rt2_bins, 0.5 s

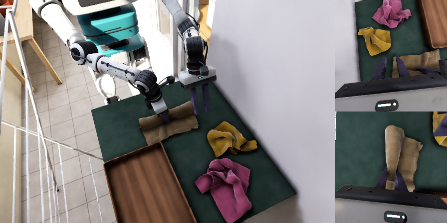R 571 89 16, 5 23 -97, 100 -2 5, 23. L 649 215 106, 42 -1 -91, 0 -100 1, 33. Base. Camera 1050 -75 784, -54 19 -82, 38 92 -3

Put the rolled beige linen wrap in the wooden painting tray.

0 128 128 128 128 128 128 229 128 128 128 128 128 128 189 128 128 128
